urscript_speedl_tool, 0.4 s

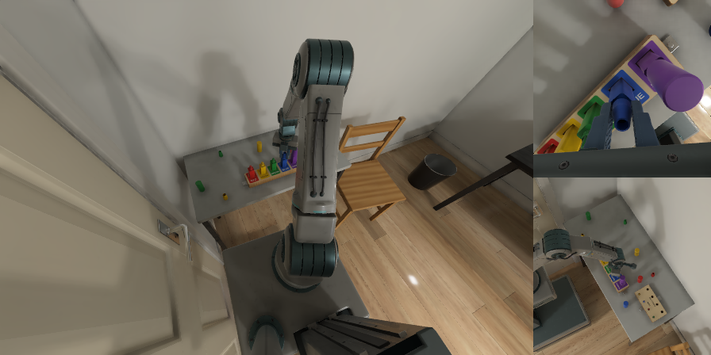R 86 666 591, 1 100 -1, 96 -1 -29, 21. Base. Head -19 55. Camera 775, 0 82 57, 100 0 0

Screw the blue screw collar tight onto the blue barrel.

speedl(in_tool([0.001, 0.002, 0.001, 0.00, -0.01, 2.22]), a=5)
rq_move(215)
set_base([0.000, 0.000, 0.000])
set_head([0.00, 0.00])
